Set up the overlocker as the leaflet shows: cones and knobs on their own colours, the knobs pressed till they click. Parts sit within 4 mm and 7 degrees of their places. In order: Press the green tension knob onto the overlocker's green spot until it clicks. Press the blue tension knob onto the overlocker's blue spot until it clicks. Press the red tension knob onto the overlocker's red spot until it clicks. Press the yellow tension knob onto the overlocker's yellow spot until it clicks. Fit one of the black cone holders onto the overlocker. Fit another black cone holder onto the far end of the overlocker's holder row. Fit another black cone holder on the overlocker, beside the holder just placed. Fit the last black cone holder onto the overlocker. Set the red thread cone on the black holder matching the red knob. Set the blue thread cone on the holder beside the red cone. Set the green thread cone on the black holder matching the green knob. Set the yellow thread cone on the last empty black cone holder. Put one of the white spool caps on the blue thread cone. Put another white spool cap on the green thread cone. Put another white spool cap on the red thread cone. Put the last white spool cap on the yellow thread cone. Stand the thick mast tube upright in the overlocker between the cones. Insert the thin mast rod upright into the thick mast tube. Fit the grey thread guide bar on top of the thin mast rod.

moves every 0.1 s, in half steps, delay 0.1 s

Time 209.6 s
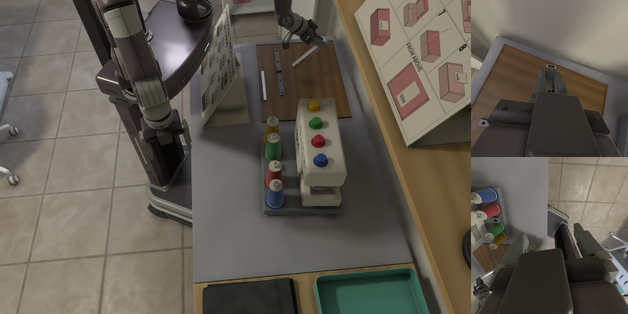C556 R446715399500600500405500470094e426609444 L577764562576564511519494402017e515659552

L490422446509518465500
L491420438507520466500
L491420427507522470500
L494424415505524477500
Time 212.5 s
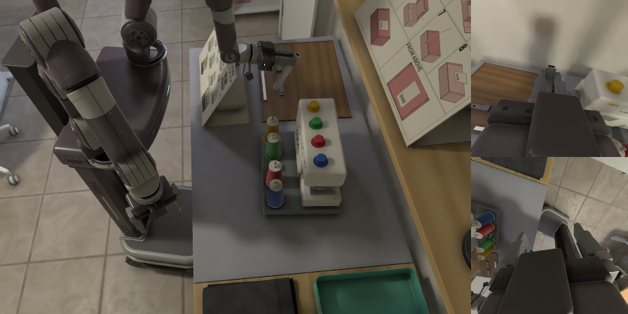C556 R446715345500600500416500446094e415609383 L540733504595528512512501401017e470650495

B493431538
B492434537
B493439534
B493444531
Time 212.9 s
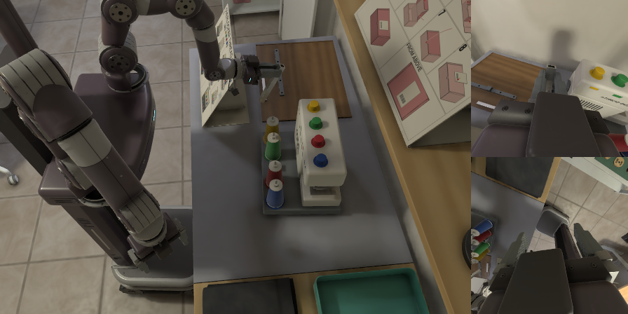C556 R452715320500600500423500436094e416609352 L525733489593528523524501403017e455650470

B494450528
B495458524
B496465520
B496473515
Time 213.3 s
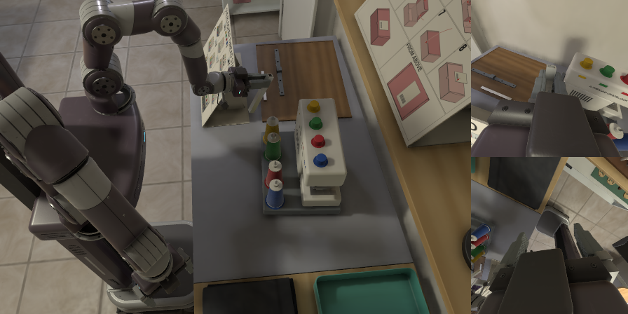C556 R456715306500600500428500431094e418609338 L517733480591528530531501405017e450650458

B497481510
B499490505
hold
hold
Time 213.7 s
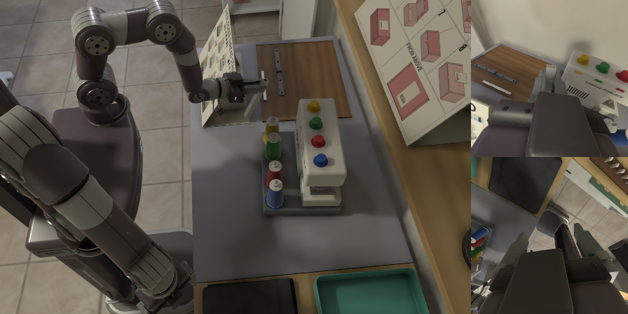C556 R458715300500600500430500428094e419609331 L514733475590528533534501406017e447650452

hold
hold
hold
hold
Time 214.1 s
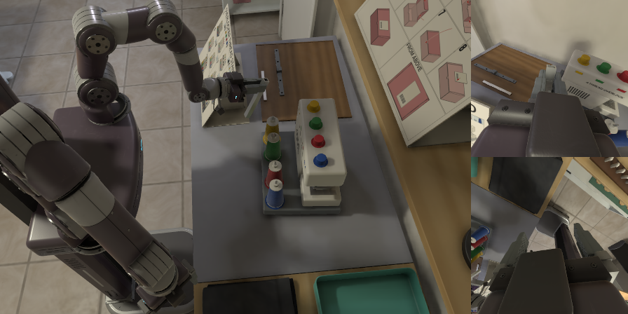C556 R458715301500600500430500428094e419609331 L514733476590528533534501406017e447650452

hold
hold
hold
L502504474500506498500
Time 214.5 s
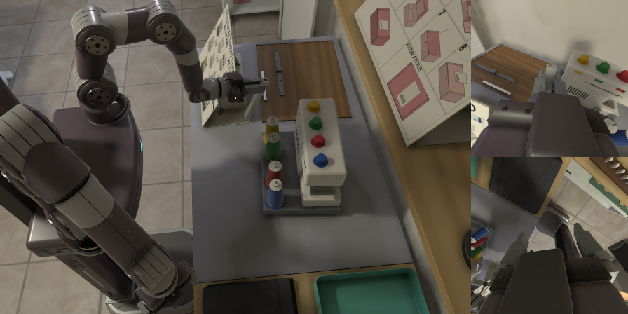C556 R458715300500600500430500428094e419609331 L514733476590528533534501406017e447650452

L507510444503514492500
L509512418504520485500
L507514404506522475500
L504512399505524468500
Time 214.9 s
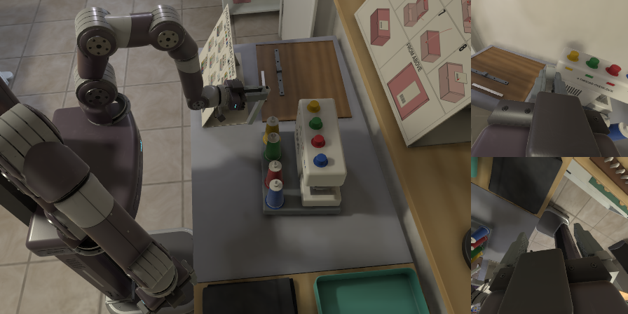C556 R458715300500600500430500428094e419609331 L515735466594523526527501404017e450654448

L499512403505524468500
L497514406505524468500
L496520408503524468500
L511534421500520472500
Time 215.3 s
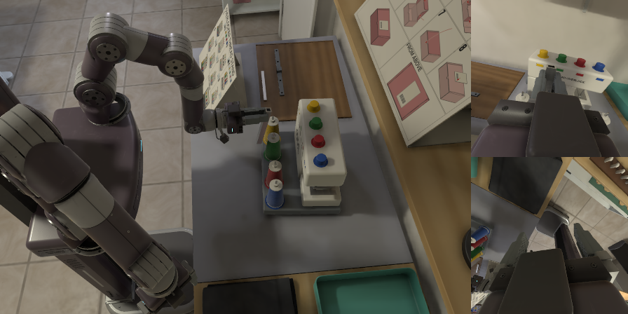C556 R458715300500600500430500428094e419609331 L516738446599500511511501401017e454669439

L524546439501516480500
L530544466502510490500
L526534488
L514516500
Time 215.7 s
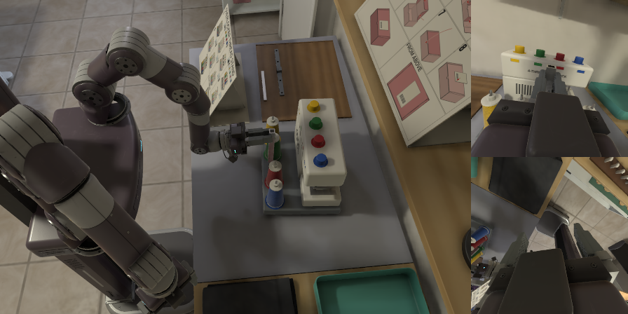C556 R459715300500600500430500428094e419609331 L520746432599485499499501400017e457687433

hold
L498500502
hold
hold
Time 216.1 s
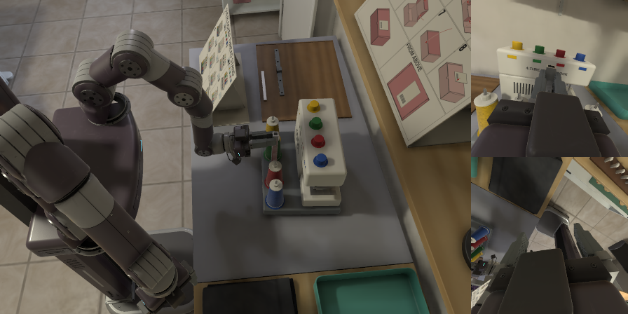C556 R458715300501600500430500428094e419609331 L522748432599485499499501400017e458689433

L498502502
L496506501498498498500
L496508501
L498508502
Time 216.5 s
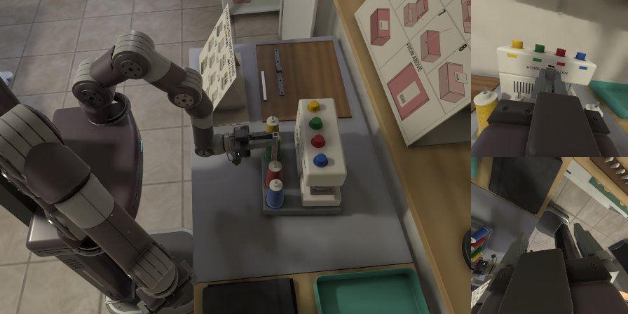C556 R458715300500600500430500428094e419609331 L522749432599485499499500400017e458690433

L498510500
L498510500
L498512500
L500514502
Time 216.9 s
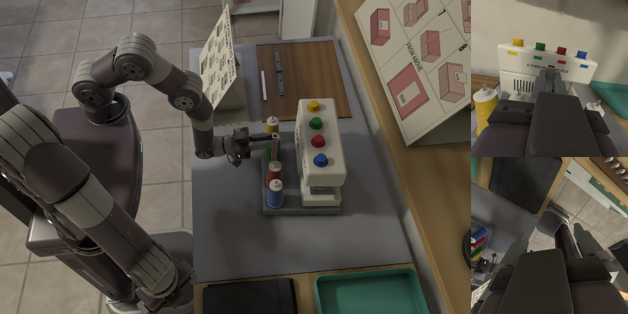C556 R458715300501600500430500428094e419609331 L522751432599485500500500400017e458692433

L500510502
L498510500
L498510500
L498510500
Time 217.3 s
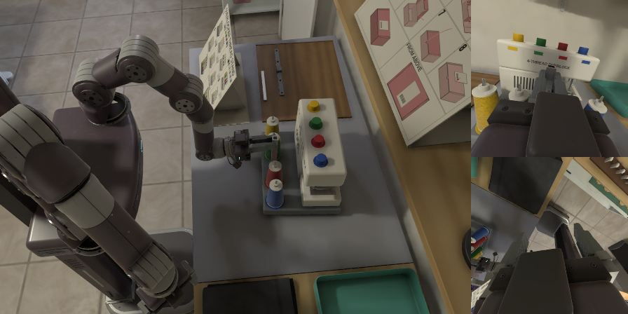C556 R458715300500600500430500428094e419609331 L522754432599485500500500400017e458695433

L498510502
L498510502
L498510502
L498508500
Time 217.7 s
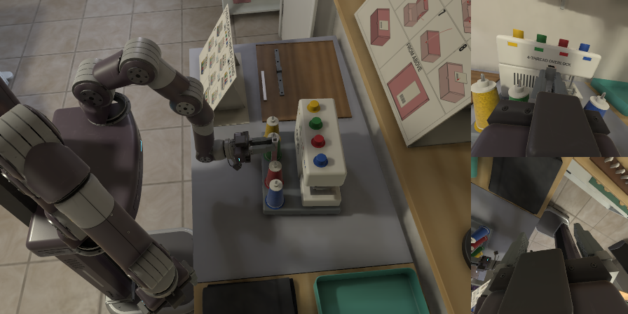C556 R458715300500600500430500428094e419609331 L522757432599485500500500400017e457698433

hold
hold
hold
L500500502500500500500
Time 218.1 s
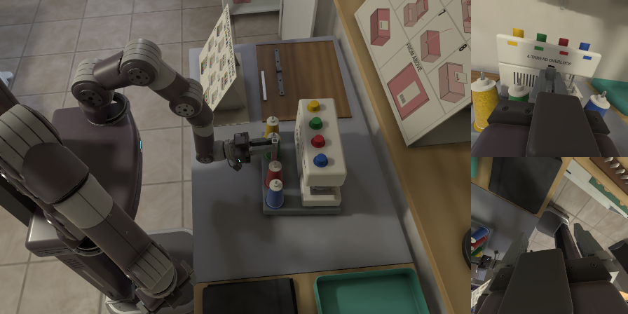C556 R458715300501600500430500428094e419609331 L522757432599484500500500400017e457699433

hold
hold
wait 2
L498498502500500500500
hold
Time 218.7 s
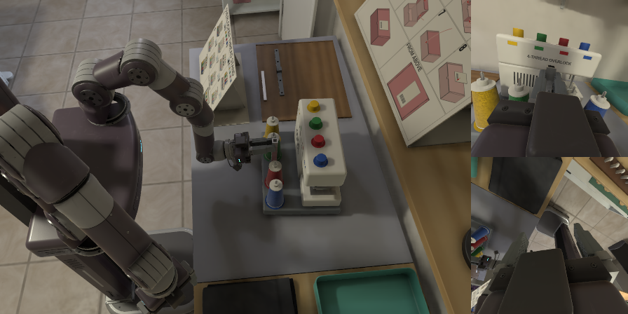C556 R458715300500600500430500428094e419609331 L522757432599484500500500400017e457699433

hold
hold
L498498500500500500512
hold
hold
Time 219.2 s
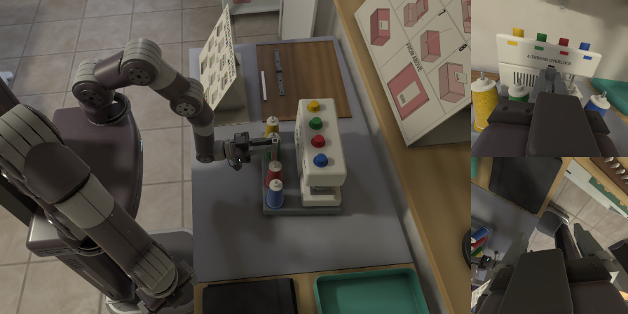C556 R458715300500600500430500428094e419609331 L522757432599485500500500400019e457698433

hold
L491494503
L477480502
L466466511497498506500
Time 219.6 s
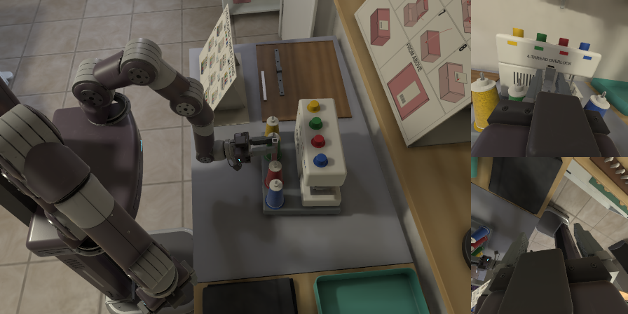C556 R458715300500600500430500428094e419609331 L522757432599485500500500400029e457698433

L466456525490496515500
L474454538484492522500
L483460544480490525500
L491470545478488525500
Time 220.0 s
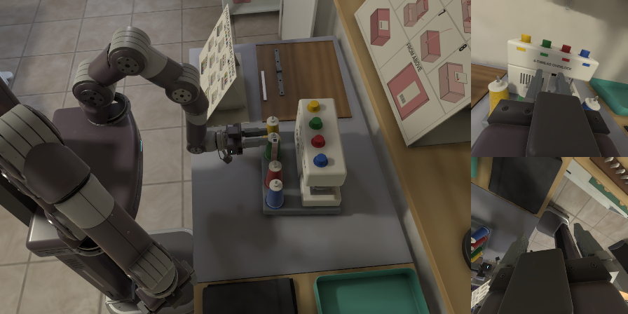C556 R458715300500600500430500428094e419609331 L516749437600495503503494400029e456684435

L497476546478488525500
L499478546478488527500
L499480546478486527500
L501482547478484525500
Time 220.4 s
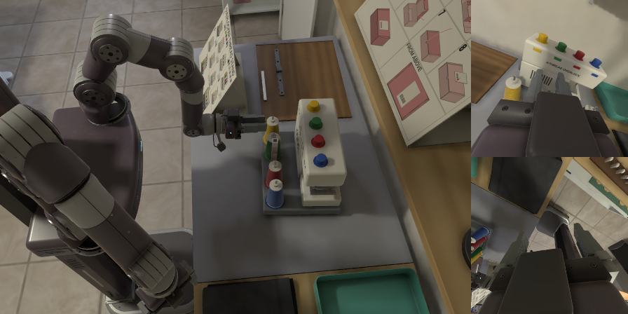C556 R458715300500600500430500428094e419609331 L515744447598517511515478403029e453664441

L502484549478484523500
L504486551480484521500
L504486553483482520500
L504492551486484514500
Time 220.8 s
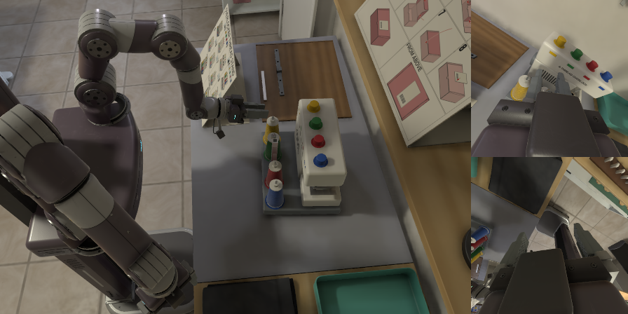C556 R458715300500600500430500428094e419609331 L516741458592535518530468410029e450652445

L506502541493488507500
L506508527497492504500
L502506512
hold
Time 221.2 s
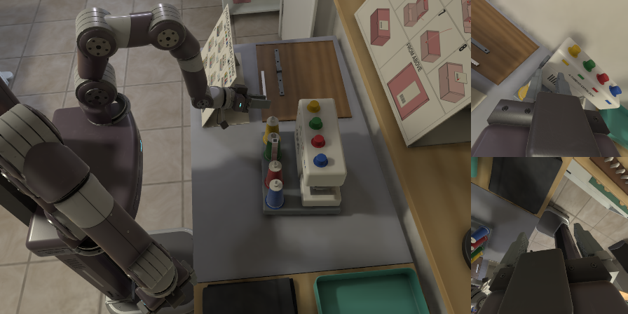C556 R458715300500600500430500428094e419609331 L517741465589540523538465414029e450651448

hold
hold
hold
hold
B500505496
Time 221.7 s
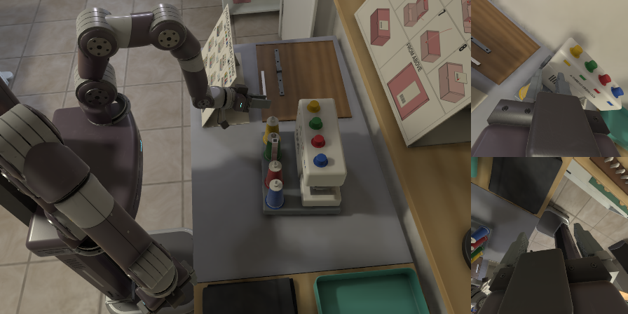C556 R458715300500600500430500428094e419609331 L517742465588541523538465415029e450651448

B501517488
B502531478
B503544469
B504554462
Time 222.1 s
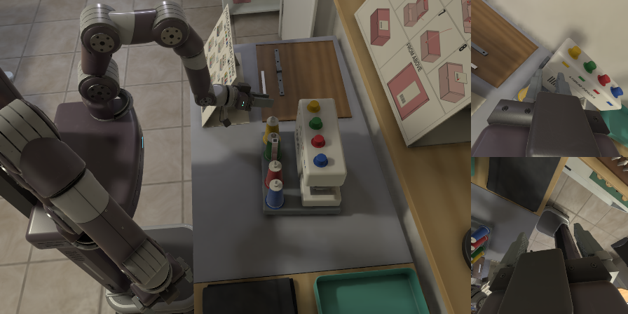C556 R454715305500600500427501432094e417609336 L520742467589541519535466413029e452651452

B505562457
B506564455
B506563455
B505559457
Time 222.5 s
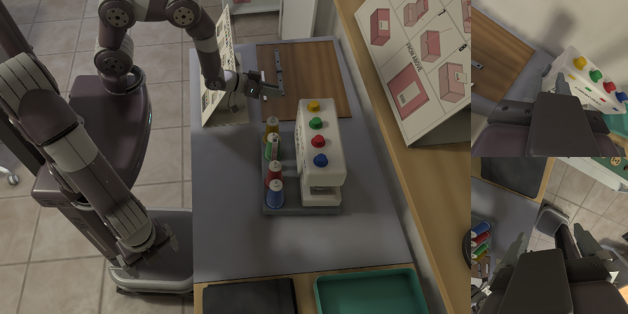C556 R443715326501600500418500442094e410609363 L531742478591541506522465409029e462651473

B504552463
B503542470
B502529479
L497496494 B501514490
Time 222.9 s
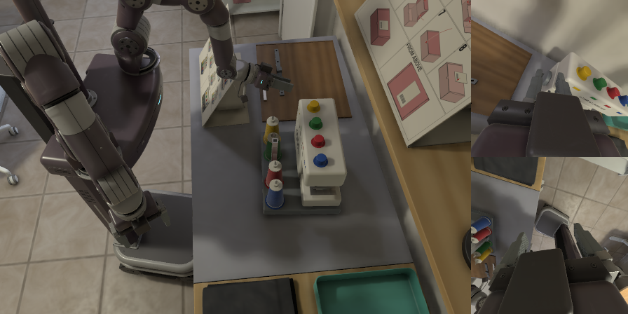C556 R438714340500600499414500450094e408609377 L538742483591541499514465407029e469651482

hold
hold
hold
hold
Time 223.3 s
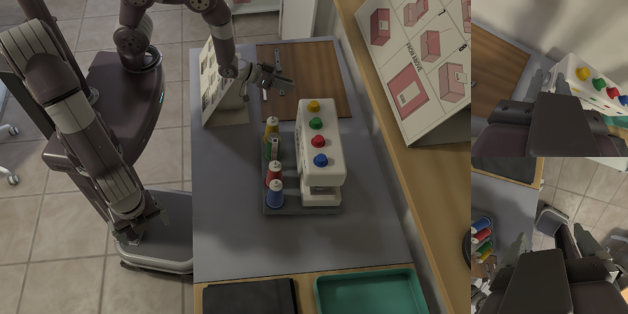C556 R437715340500600500413500451094e408609380 L539742482591541498513465407029e470651484

hold
hold
hold
hold
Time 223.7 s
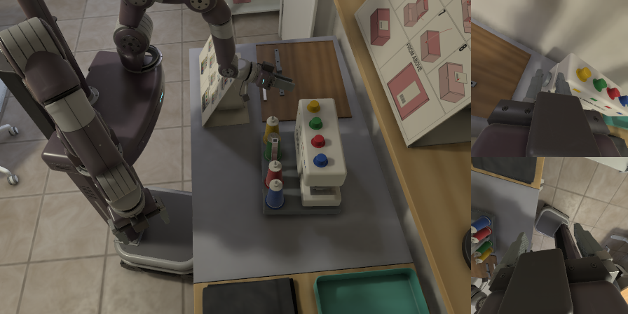C556 R437715341500600500413500450094e408609380 L539742483591541498513465407029e470651484

hold
hold
L497476508500498500500
L494460519498496502500
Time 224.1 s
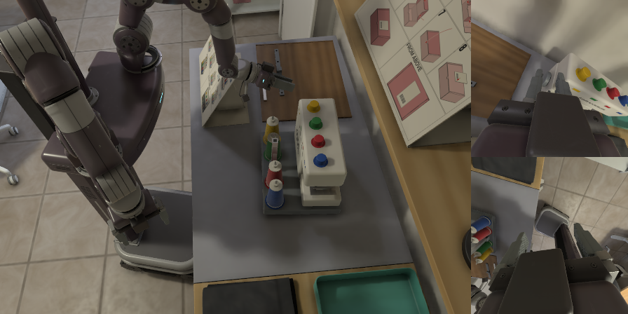C556 R437715340500600500413500450094e408609380 L539742483591541498513465407029e470651484

L488474534493488511500
L484502546487482522500
L482520549483478528500
L484526546483478528500
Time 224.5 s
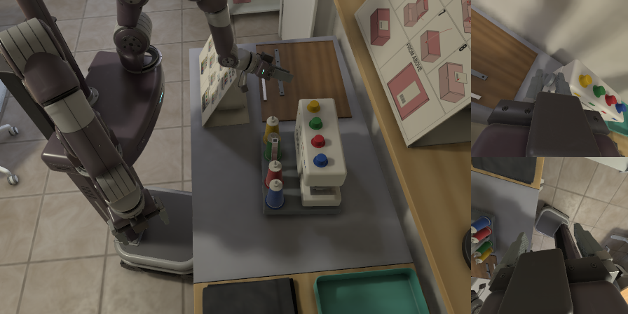C556 R437715340500600500413500450094e408609380 L536738490587550503526461411029e467644487

L485528540483478528500
L484528536483478528500
L484528532484478530500
L484526530483478528500
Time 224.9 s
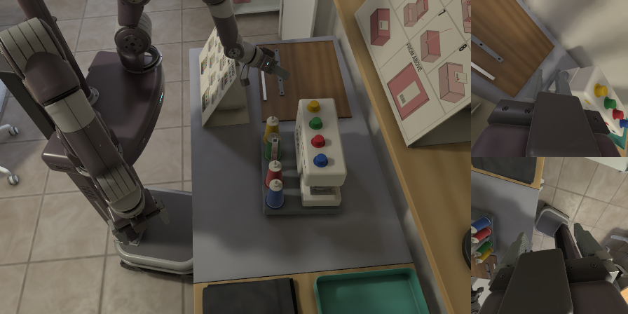C556 R437715340500600500413500450094e408609380 L533745498573567508547459422029e467641490

L486524530483478528500
L485524528483478528500
L485524526485478528500
L483526526485478528500
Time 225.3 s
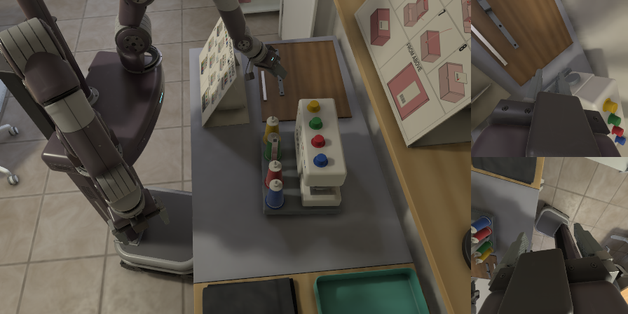C556 R437715340500600500413500450094e408609380 L530751505554583510569462438029e469640494

L483526526485476528500
L485524526485476528500
L485524528487476528500
L483526528489474526500
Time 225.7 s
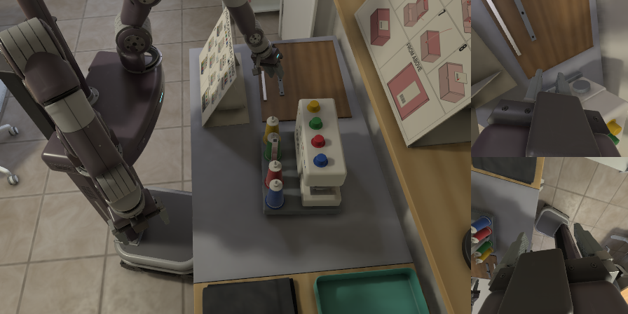C556 R437715340500600500413500450094e408609380 L528756509537593508583471453029e472642497

L482528532495472525500
L482530532501470524500
L482530536507470523500
L483534538509470523500
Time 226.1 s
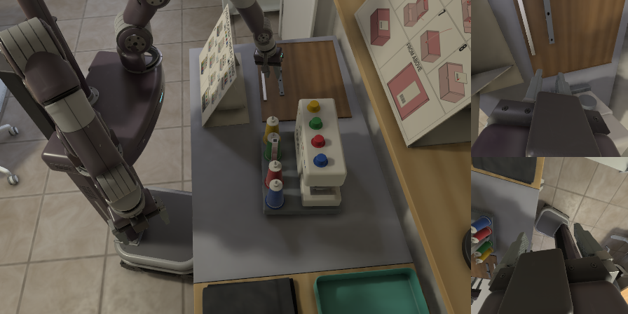C556 R437715340500600500413500450094e408609380 L525762516518598511595486472029e476647500

L480546547508470519500
L479560557506472513500
L478574563503476506500
L480582565502480502500
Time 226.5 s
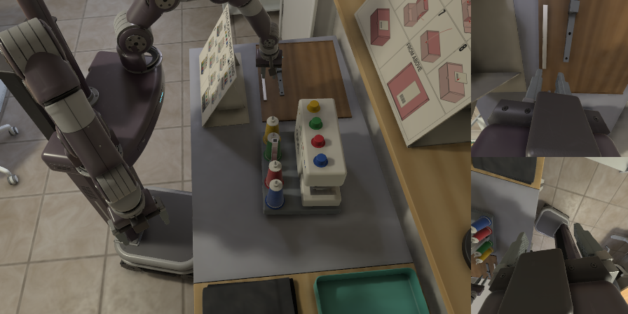C556 R437715340500600500413500450094e408609380 L520776529501598517600500494029e481662506

L483582557500484498500
L486578546500488498500
L491562527
L496544513502498498500
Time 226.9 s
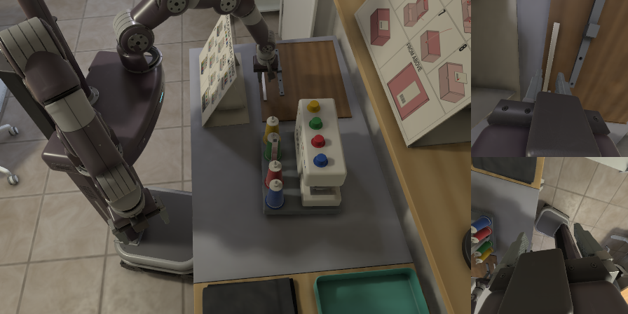C556 R437715341500600500413500450094e407609380 L517792538499599517600500503029e483677514

L498522502
hold
hold
hold
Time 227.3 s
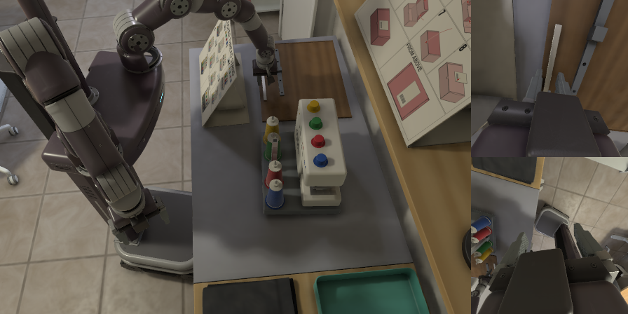C556 R437715340500600500413500450094e407609380 L517795539500598518600499504029e483680514

L500510500
L500524500
L498530498
L498526498
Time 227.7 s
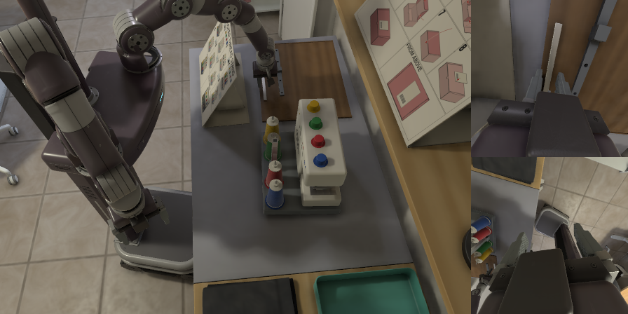C556 R437715340500600500413500450094e408609380 L517799539500598518600499504029e483683514

L498514500
hold
L498498500
hold
L498498498500502500471
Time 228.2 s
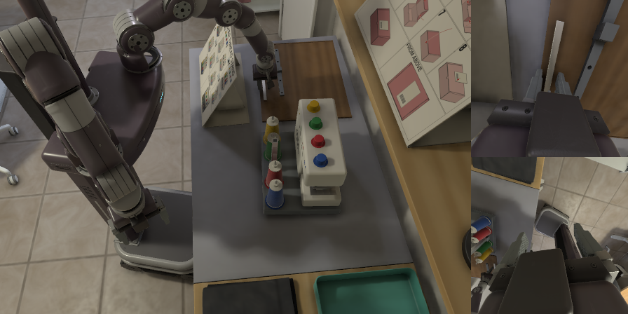C556 R437715341500600500413500450094e407609380 L517801539500598518600499504029e483686514

hold
hold
hold
L500494500
L500474498
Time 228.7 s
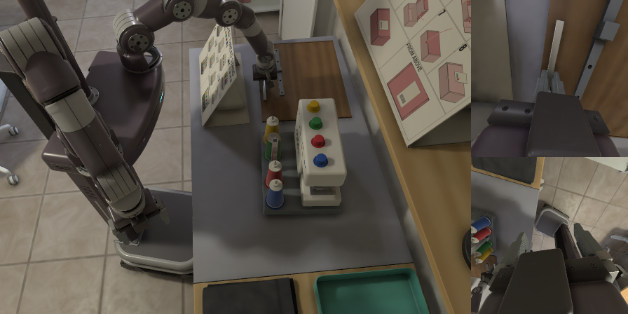C556 R437715340500600500413500450094e408609380 L517801539500598518600499503011e483686514

L501450494500502498500
L507432479497512492500
L516426466495522489500
L521430455490528483500
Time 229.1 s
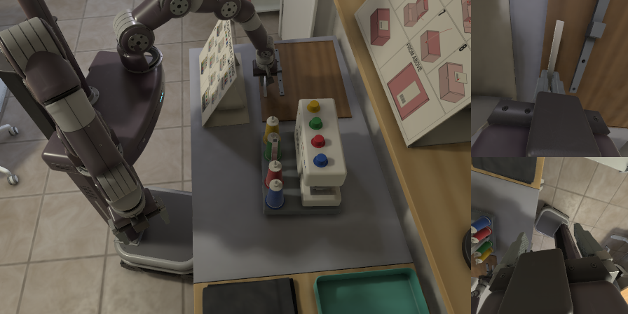C556 R437715341500600500413500450094e407609380 L518793537503598517600497499011e482677513

L522438451490530481500
L522446453494530481500
L522450453500530482500
L520454451506530483500
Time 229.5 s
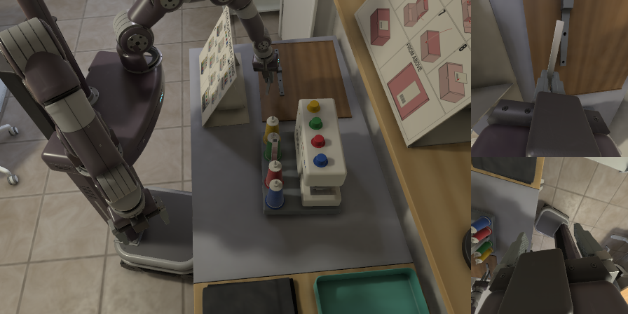C556 R437715340500600500413500450094e408609380 L523780528518598510596484479011e481663510

L518456451510530483500
L518460451510530481500
L516462452511528478500
Re500498500 L514466452513526478500e475484461
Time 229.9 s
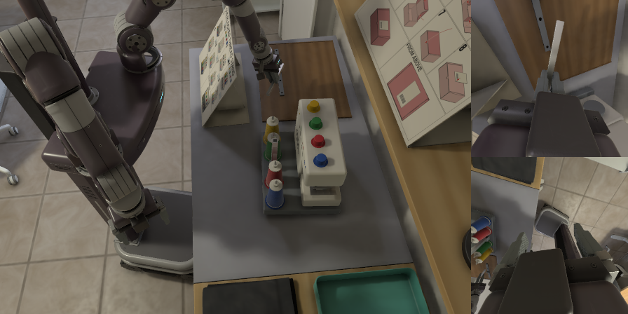C556 R437715340500600500413500450094e408609380 L528771518533594510587474458011e478655504

L512466454518526480500e475486461
L513466456520524479500
L513466458520522479500
L513468458519522477500
